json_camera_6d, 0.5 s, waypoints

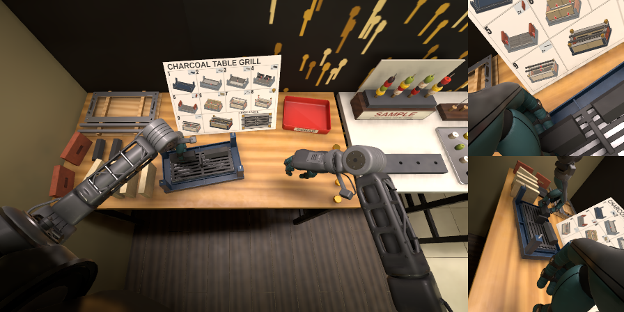R 203 56 699, 0 38 92, -90 -40 17, 20, tips 15 29 124, 24 65 125, 6 64 125, -10 40 66. L -193 -5 808, 6 66 75, 18 73 -66, 29, tips 15 -23 124, 24 -66 126, 7 -67 125, -10 -42 56. Base. Head 35 66. Camera 825, 0 -40 -91
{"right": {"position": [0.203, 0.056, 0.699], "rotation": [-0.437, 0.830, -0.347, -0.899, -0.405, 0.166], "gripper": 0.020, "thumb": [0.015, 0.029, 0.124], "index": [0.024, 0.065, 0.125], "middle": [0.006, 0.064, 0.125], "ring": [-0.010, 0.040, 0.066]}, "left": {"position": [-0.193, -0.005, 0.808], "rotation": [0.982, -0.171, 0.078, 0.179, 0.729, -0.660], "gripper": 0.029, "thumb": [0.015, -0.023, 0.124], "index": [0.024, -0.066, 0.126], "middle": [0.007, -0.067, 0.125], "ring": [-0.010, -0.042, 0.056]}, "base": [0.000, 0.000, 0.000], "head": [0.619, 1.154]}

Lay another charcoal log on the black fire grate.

{"right": {"position": [0.203, 0.055, 0.698], "rotation": [-0.437, 0.830, -0.347, -0.899, -0.405, 0.165], "gripper": 0.021, "thumb": [0.016, 0.028, 0.124], "index": [0.023, 0.064, 0.125], "middle": [0.005, 0.064, 0.125], "ring": [-0.010, 0.040, 0.066]}, "left": {"position": [-0.195, -0.003, 0.819], "rotation": [0.977, -0.195, 0.087, 0.200, 0.701, -0.684], "gripper": 0.014, "thumb": [0.016, -0.036, 0.121], "index": [0.023, -0.060, 0.124], "middle": [0.006, -0.061, 0.123], "ring": [-0.010, -0.042, 0.056]}, "base": [0.000, 0.000, 0.000], "head": [0.618, 1.154]}
